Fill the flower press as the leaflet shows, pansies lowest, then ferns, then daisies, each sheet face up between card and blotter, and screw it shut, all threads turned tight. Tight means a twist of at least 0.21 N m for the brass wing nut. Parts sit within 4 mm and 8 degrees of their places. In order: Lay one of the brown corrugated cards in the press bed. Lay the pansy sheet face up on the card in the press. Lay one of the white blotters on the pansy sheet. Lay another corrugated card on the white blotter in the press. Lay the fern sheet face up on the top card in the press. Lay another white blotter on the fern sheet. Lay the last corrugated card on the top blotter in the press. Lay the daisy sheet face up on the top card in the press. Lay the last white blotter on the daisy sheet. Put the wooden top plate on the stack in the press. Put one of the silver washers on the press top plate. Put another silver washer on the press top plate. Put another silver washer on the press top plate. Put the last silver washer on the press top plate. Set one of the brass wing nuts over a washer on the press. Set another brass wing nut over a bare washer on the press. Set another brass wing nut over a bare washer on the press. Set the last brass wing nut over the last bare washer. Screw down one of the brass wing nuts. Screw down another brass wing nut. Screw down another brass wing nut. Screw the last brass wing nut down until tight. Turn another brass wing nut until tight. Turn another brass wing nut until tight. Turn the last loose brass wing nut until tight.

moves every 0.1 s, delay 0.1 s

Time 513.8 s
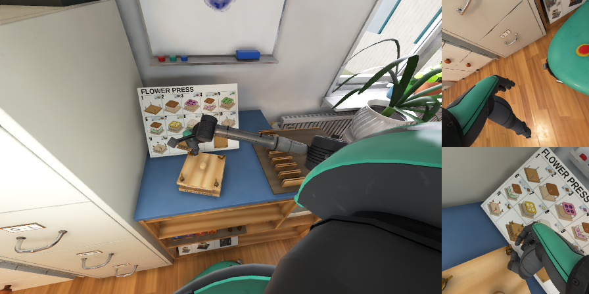C546 R473620363496600504438494578005t517532606i518561607m507544574r490540566l479539559e572573318 L418728186502592462552466422096t515512623i521394624m504394625r487393622l472396602e426593166 E467543

R500499501502453500500t500500501i500501501m500500502r500500501l500500501
R500498502502455499500t500500501i500501501
R499499501501458499500
R497498500502471498500
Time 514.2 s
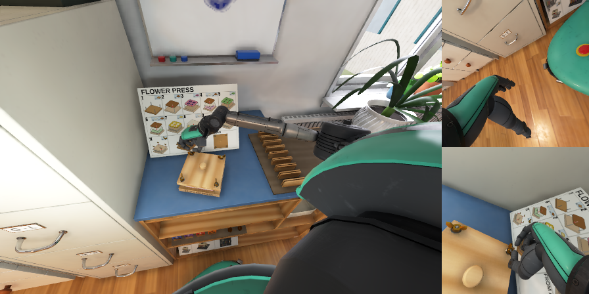C546 R473621363496600505403495523003t518534606i518561608m506543574r490540566l479539559e574565321 L418728186502592462552466422096t515512623i521394624m504394625r487393622l472396602e426593166 E467543

R497500500502480496500
R498500500502471495500
R499500500501456495500
R499499500500447496500
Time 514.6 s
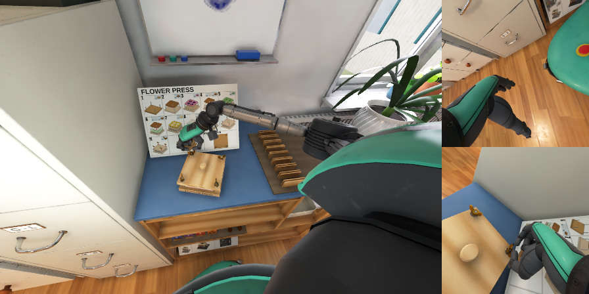C546 R472620364499600507401500483004t518534607i518561608m506543575r490540566l479539560e567565324 L418728186502592462552466422096t515512623i521394624m504394625r487393622l472396602e426593166 E467543

R498499499499445496500
R498500499499444496500
R499500499500444496500e436481506
R500499499500445496500
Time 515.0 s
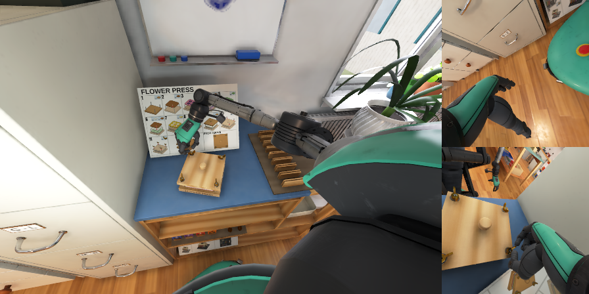C546 R471621364498600507440505420004t518534607i518561608m506543575r490540566l479539560e546564328 L418728186502592461552466422096t515512623i521394624m504394625r487393622l472396602e427593166 E467543

R501498499501450496500
R500498499500468497500
hold
hold
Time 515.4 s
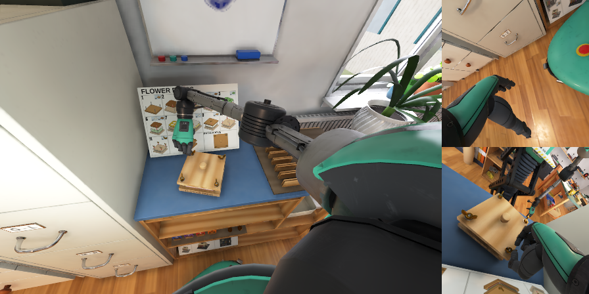C546 R472620363498600507501507400004t518534607i518561608m506543575r490540566l479539560e525557327 L418728186502592461552466422096t515512623i521394624m504394625r487393622l472396602e427593166 E467543

hold
hold
hold
R501507500
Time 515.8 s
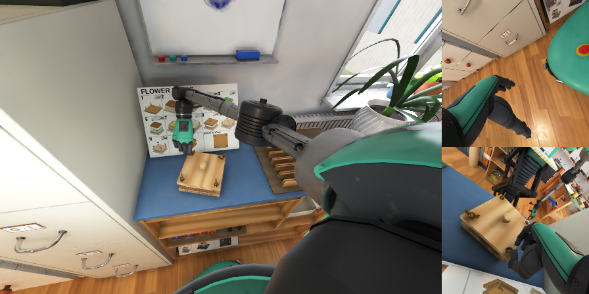C546 R471620364498600506503507400004t518534607i518561608m506543575r490540566l479539560e523557327 L418728186502592461552466422096t515512623i521394624m504394625r487393622l472396602e426593166 E467543

R502514501
R502515501
R501510501500501500500
R500505500500508500500
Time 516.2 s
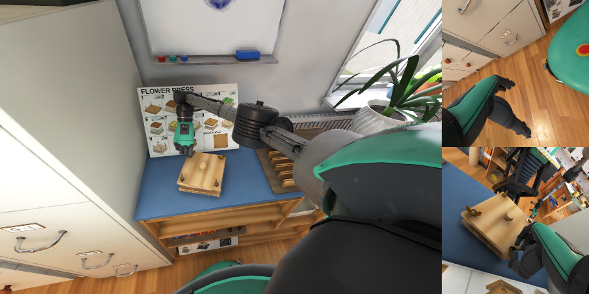C546 R472624364499600507503507400004t518534607i518561608m506543575r490540566l479539560e521558326 L418728186502592461552466422096t515512623i521394624m504394625r487393622l472396602e426593166 E467543

R500502500500515501500
R501500500500519501500
R501500501500520501500
R500500500500520502500e527505505
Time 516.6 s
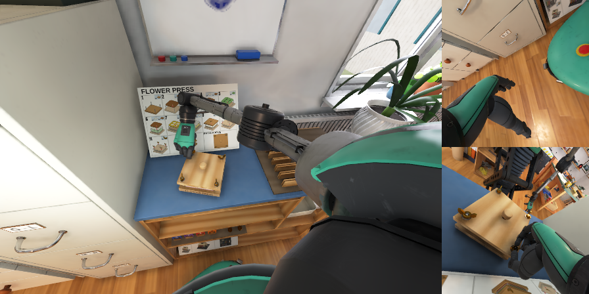C546 R472626364499600507486506401004t518534607i518561608m506543575r490540566l479539560e527560327 L418728186502592462552466422096t515512623i521394624m504394625r487393622l472396602e427593166 E467543

R500499500500519502500
R501499500500519502500
R500500500500520502500
R500500500500520502500
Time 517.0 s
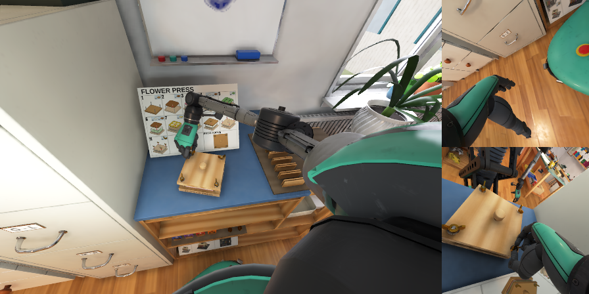C546 R472626364499600507459506409004t518534607i518561608m506543575r490540566l479539560e537562328 L418728186502592462552466422096t515512623i521394624m504394625r487393622l472396602e427593166 E467543

R500500500500519501500
R501500500500519501500
R501500500500520502500
R500500501500520502500
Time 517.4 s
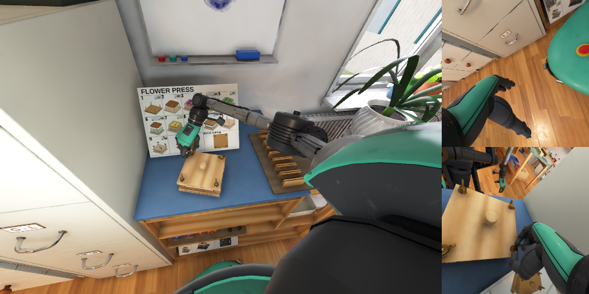C546 R472626364499600507436505423005t516533607i518561608m506543575r490540566l479539560e547565328 L418728186502592462552466422096t515512623i521394624m504394625r487393622l472396602e426593166 E467543

R500500501500520502500t503501499i499499499
R499500501500520502500t505501499i499498499
R499500501500519502500e521499498
R500500500500499500500t507502499
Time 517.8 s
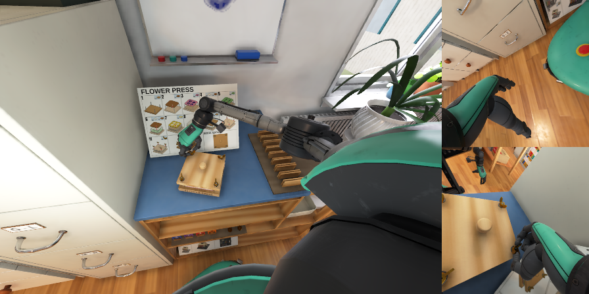C546 R472626364499600507417503444006t511532607i518562608m506543575r490540566l479539560e556566326 L418728186502592462552466422096t515512623i521394624m504394625r487393622l472396602e426593166 E467543

Rt511502499i499498499
Rt512503499
Rt510503498
R499500500t511504498i499498499
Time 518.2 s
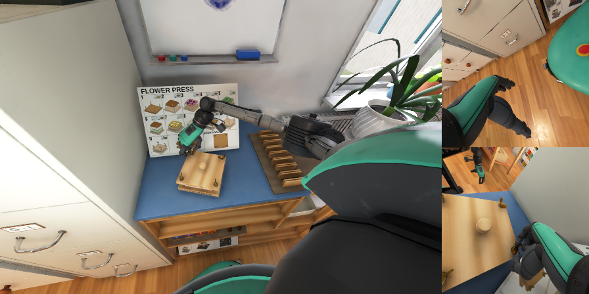C546 R473625364499600506418503443006t512532607i518561608m506543575r490540566l479539560e556565327 L418728186502592461552466422096t515512623i521394624m504394625r487393622l472396602e426593166 E467543

Rt512504498
R499500500500505500500
R499501500500510501500t513505497
R499501500500513501500t514506497i500497499
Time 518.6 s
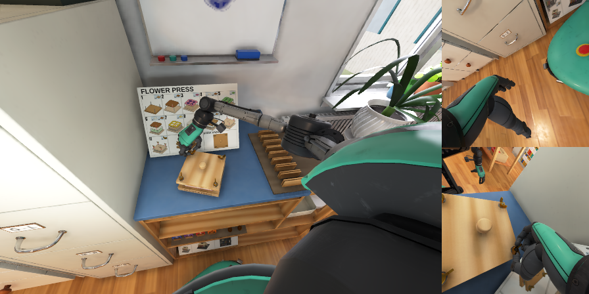C546 R472625364499600506418503444006t511532607i518561608m506543575r490540566l479539560e556565327 L418728186502592461552466422096t515512623i521394624m504394625r487393622l472396602e426593166 E467543

R500500500500498500500
Rt517506496
Rt515507496i499497499
Rt515508495
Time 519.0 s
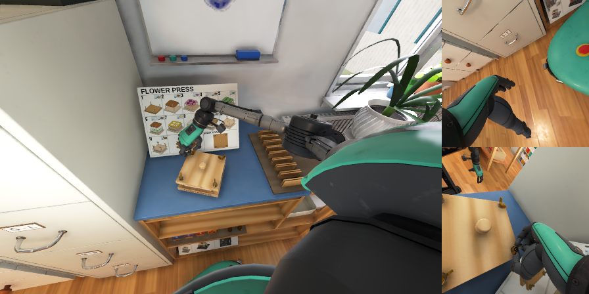C546 R473625364499600506417503444006t512531607i518561608m506543575r490540566l479539560e556566326 L418728186502592461552466422096t515512623i521394624m504394625r487393622l472396602e426593166 E467543

hold
R499500499500499500500t517504496i498501499
R499500499500484499500t517504497i498502499
R499500498500467498500t517503497i498503499
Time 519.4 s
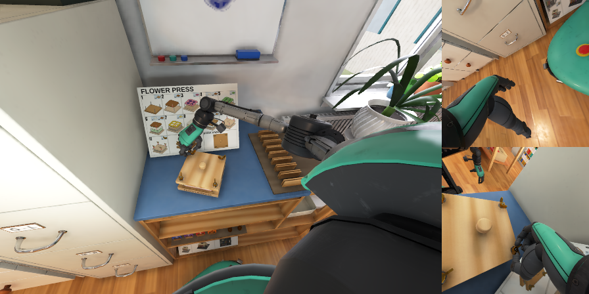C546 R473625364499600506418503443006t512532607i518561608m506543575r490540566l479539560e555566327 L418728186502592461552466422096t515512623i521394624m504394625r487393622l472396602e426593166 E467543

R498499497500457497500
R498498497500456497500t513502497i498503500
R500493497500466497500t508502497i498502500
R501486497500479498500i500501501
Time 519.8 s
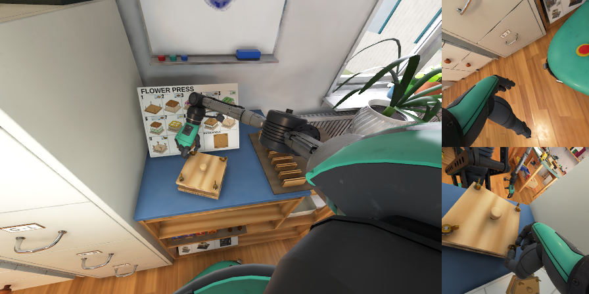C546 R472626363499600507459506409007t527532605i518564607m506543575r490540566l479539560e538563328 L418728186502592461552466422096t515512623i521394624m504394625r487393622l472396602e427593165 E467543

R502484498500490499500t501501499i500500501
R501485498t499501500
R501490500t492497502
Rt491497503
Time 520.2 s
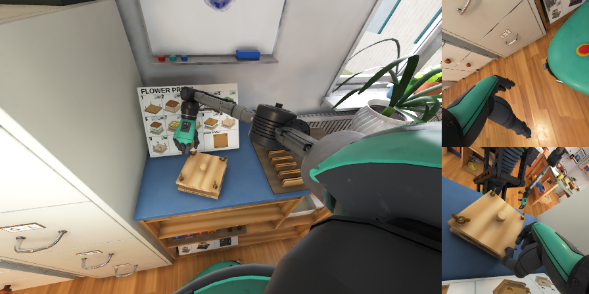C546 R472620363499600507478506403007t530532604i518565608m506543575r490540566l479539560e533560329 L418728186502592462552466422096t515512623i521394624m504394625r487393622l472396602e426593166 E467543

R500499500t492497502
Rt494499501
hold
R500500500
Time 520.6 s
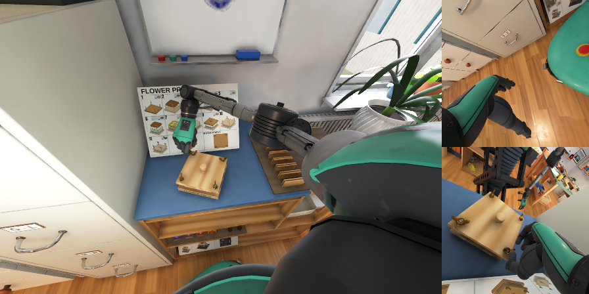C546 R472619363499600507478506403010t520529607i518565608m506543575r490540566l479539560e534559329 L418728186502592461552466422096t515512623i521394624m504394625r487393622l472396602e426593166 E467543

Rt499500500
hold
Rt499503500i500497500
R499499497500496500500t500502499i500498499m500500499
R499499493500490500500t500505498i501496498m500500498r500500498l500500499
R498499488500485500500t500501500i500499500m499500500r500501500l501500500e495497501
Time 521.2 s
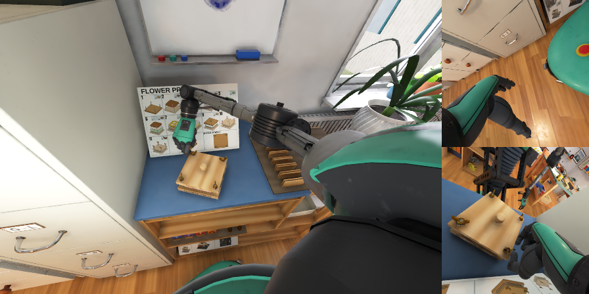C546 R472619363499600507479506402007t517531606i518563608m506543574r490540566l479539560e534559329 L418728186502592461552466422096t515512623i521394624m504394625r487393622l472396602e426593166 E467543

R497499486500482500500t500501499i500497499m500500499r500500499l500500499
R497499485499480500500t500499501i500499501m500500501r500500501l500500501
R497499484499480500500t500501500i500498500l500501500
R497499484500480500500t501504498i501495498m500500498r500500498l500501498
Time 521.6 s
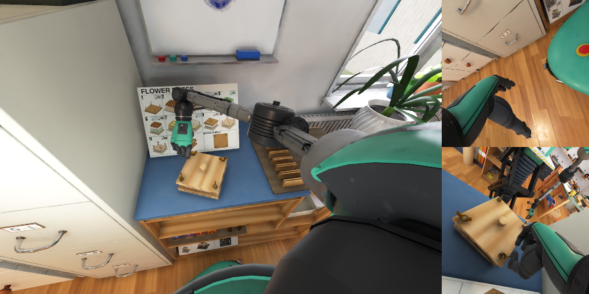C546 R471619357497600506503506400004t518533605i518561607m506543573r490540566l479539559e532559328 L418728186502592461552466422096t515512623i521394624m504394625r487393622l472396602e426593166 E467543

R498499485500480500500t500501500i500499500m500500501r499500500l501500500
R498499485499480500500t500499501i500501501l500499501
R497499485499480500500r500500501
R496499485500480500500e495493501
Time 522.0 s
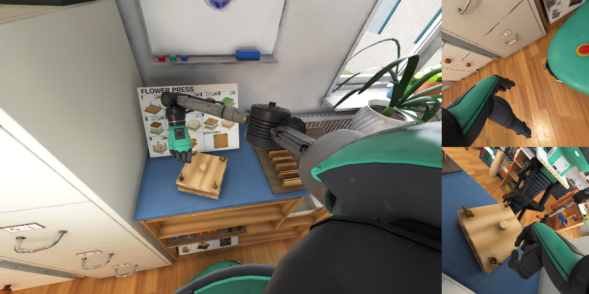C546 R470618351496600505531506405002t518534605i518559607m506543574r490540566l479539559e530559328 L418728186502592461552466422096t515512623i521394624m504394625r487393622l472396602e426593166 E467543

R497499485500480500500e496489503
R497498486500480500500e496487503
R498499485499480500500e496490502
R497498485499480500500e495488502
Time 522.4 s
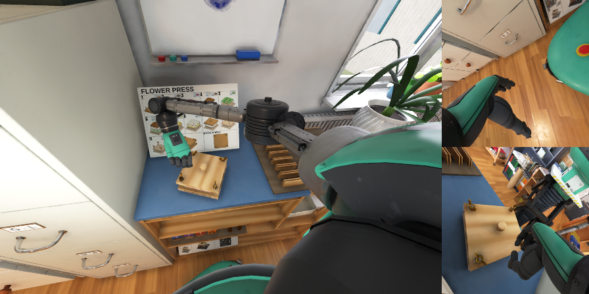C546 R469618345494600504557506418004t518533606i518561608m506543575r490540566l478539560e528556329 L418728186502592462552466422096t515512623i521394624m504394625r487393622l472396602e426593166 E467543

R497499485499480500500e495490501
R496498485500480500500e495492500
R497499485500480500500e494489501
R497499485500480500500e494489501
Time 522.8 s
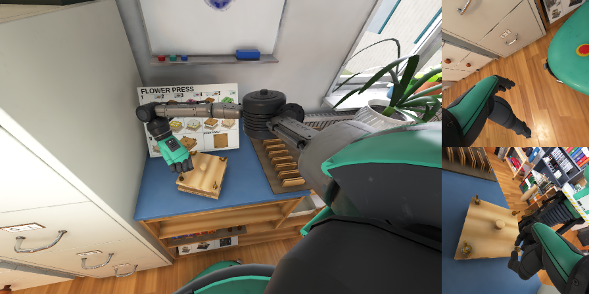C546 R468618339494600501578506437004t518533606i518561608m506543575r490540566l478539560e526552329 L418728186502592461552466422096t515512623i521394624m504394625r487393622l472396602e426593166 E467543

R497500486499481500500
R497503488499484500500
R498507491500488500500
R499507494
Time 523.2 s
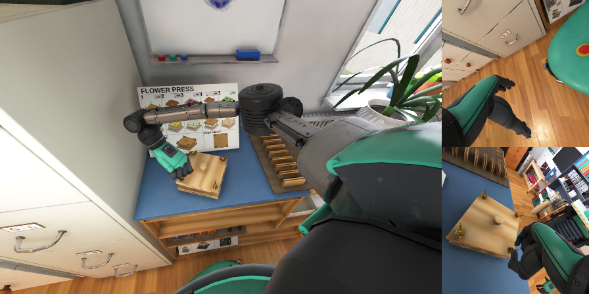C546 R467618333493600499591506460004t518533606i518561608m506543575r490540566l478539560e524549329 L418728186502592462552466422096t515512623i521394624m504394625r487393622l472396602e426593166 E467543

R500503498500498500500
hold
hold
hold
R502507499
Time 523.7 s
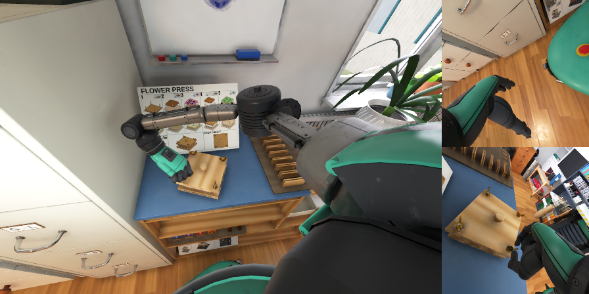C546 R466620331493600499593506465004t518533606i518561608m506543575r490540566l478539560e524550329 L418728186502592461552466422096t515512623i521394624m504394625r487393622l472396602e426593166 E467543

R503514498
R503515498
R501510499500501500500
R500505500500507500500
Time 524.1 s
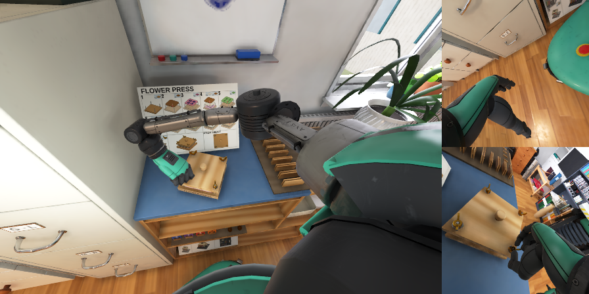C546 R467624331494600499593506465004t518533606i518561608m506543575r490540566l478539560e524552328 L418728186502592461552466422096t515512623i521394624m504394625r487393622l472396602e426593166 E467543

R500502500499516500500
R500500501498529500500
R500500501497539500500e512505502
R499500501497544500500
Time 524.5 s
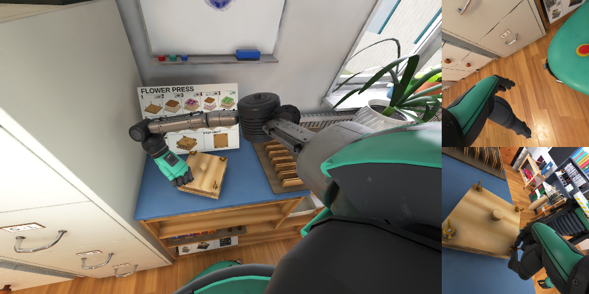C546 R467626331493600499584505445004t518533606i518561608m506543575r490540566l478539560e525554328 L418728186502592462552466422096t515512623i521394624m504394625r487393622l472396602e426593166 E467543

R500500500497545500500
R500500500497546500500
R500500500497546500500e533505504
R500500501497545500500
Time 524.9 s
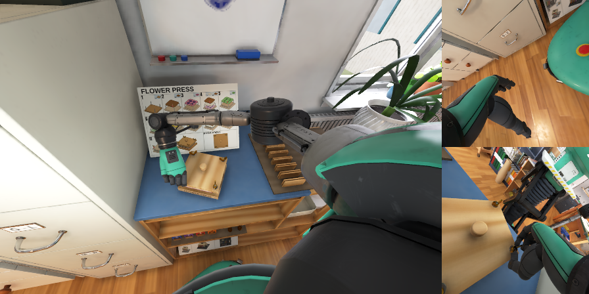C546 R467626331493600499535502406004t517533607i518561608m506543575r490540566l478539560e534557329 L418728186502592461552466422096t515512623i521394624m504394625r487393622l472396602e426593166 E467543

R500499501497545500500
R500499500497545500500t501501500e543502500
R501499500497546500500
R501500500497546500500
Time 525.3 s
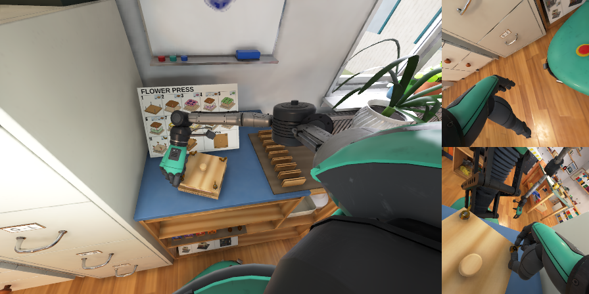C546 R466626331494600499473497404005t517533607i518561608m506543575r490540566l478539560e548558330 L418728186502592462552466422096t515512623i521394624m504394625r487393622l472396602e426593166 E467543

R501500500498545500500i499499499e541495495
R501500499498545500500t501502499
R501500499498545501500
R501500499498543501500
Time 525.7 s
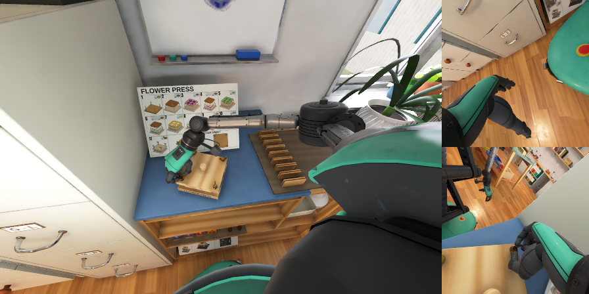C546 R467625332494600499420495440005t517533607i518561608m506543575r490540566l478539560e564557328 L418728186502592461552466422096t515512623i521394624m504394625r487393622l472396602e426593166 E467543

R501500499498540500500t502502499
R501500498498538500500
R500500498498537500500i500498499e513510491
R500500497498538500500t503502499e512526485
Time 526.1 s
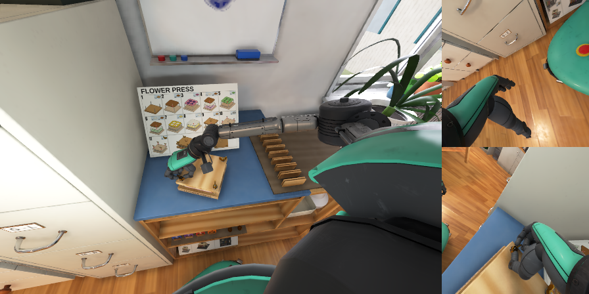C546 R467626332494600499400494493005t516533606i518561608m506543575r490540566l478539560e574554326 L418728186502592461552466422096t515512623i521394624m504394625r487393622l472396602e426593166 E467543

R501500498498541500500
R501499498499541500500
R500499499500534500500t504502499i500498500
R499499499500526500500
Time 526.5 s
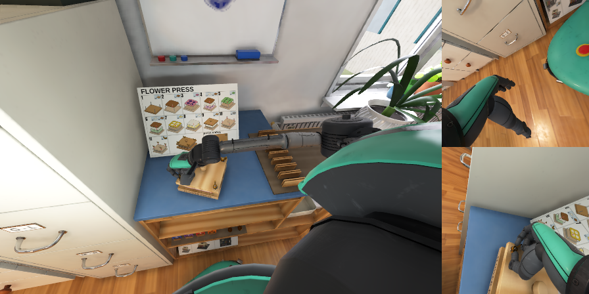C546 R467626331494600498412495546005t516533606i518561608m506543575r490540566l478539560e576563321 L418728186502592461552466422096t515512623i521394624m504394625r487393622l472396602e426593166 E467543

R500499499500522500500t505503499
R500499499499520500500
R500499499499520500500i500498499
R500499498499520500500
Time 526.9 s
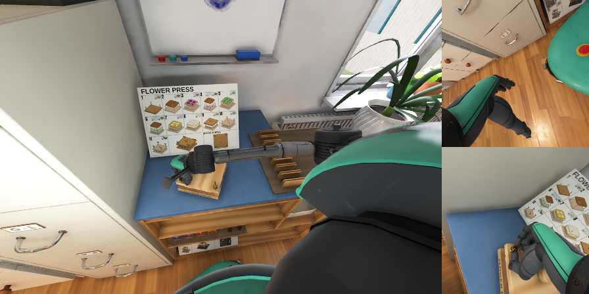C546 R467626331493600499432496573005t516532607i518561608m506543575r490540566l478539560e573569320 L418728186502592461552466422096t515512623i521394624m504394625r487393622l472396602e426593166 E467543

R500499498499520499500t506504498
R500499498499519499500
R499499498500514500500
R499499498500510500500t506505498
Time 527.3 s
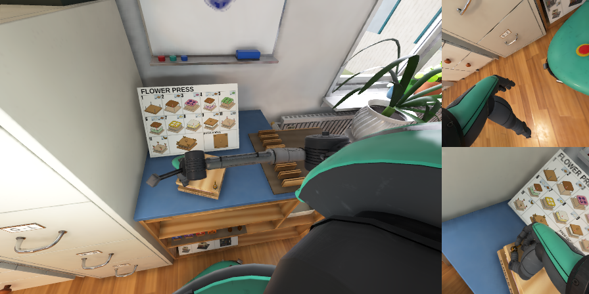C546 R468626331493600499454498589005t516532607i518561608m506543575r490540566l478539560e568574319 L418728186502592461552466422096t515512623i521394624m504394625r487393622l472396602e426593166 E467543

R499499499500507500500
R499499499499507499500i500497500
R499499499500507500500t507505497i500497499
R499499498500507500500
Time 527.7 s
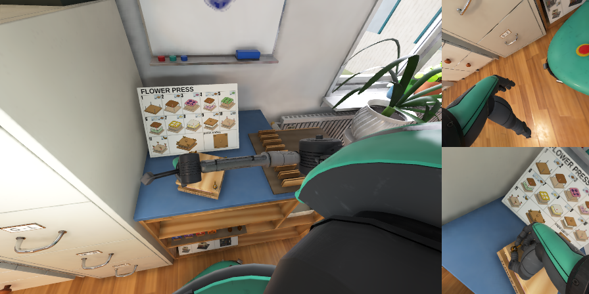C546 R467626331493600499465499594005t516532607i518561608m506543575r490540566l478539560e566576318 L418728186502592461552466422096t515512623i521394624m504394625r487393622l472396602e426593166 E467543

R499499498500506500500
R499499498499506499500t507506497
R499499498499507500500
R499499498500507500500
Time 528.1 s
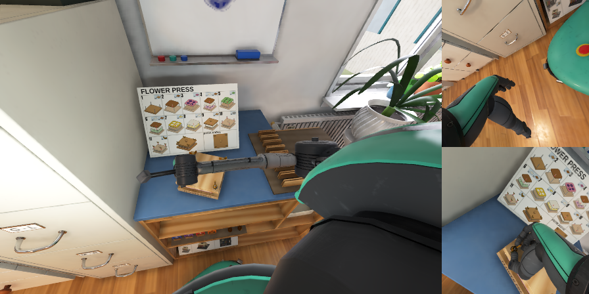C546 R468626331493600499474499596005t517532607i518561608m506543575r490540566l478539560e563577317 L418728186502592461552466422096t515512623i521394624m504394625r487393622l472396602e426593166 E467543

R499499498500507500500
R499499498500507500500t508505497i500496499
R499499498499507500500
R499499498499507499500e492501501
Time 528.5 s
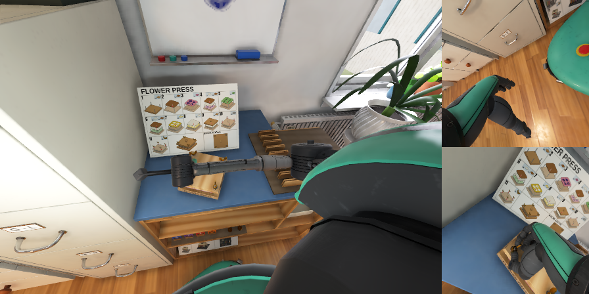C546 R468626331493600499483499599005t516532607i518561608m506543575r490540566l478539560e561579317 L418728186502592461552466422096t515512623i521394624m504394625r487393622l472396602e426593166 E467543

R500500499500498500500
hold
Rt510506497
hold
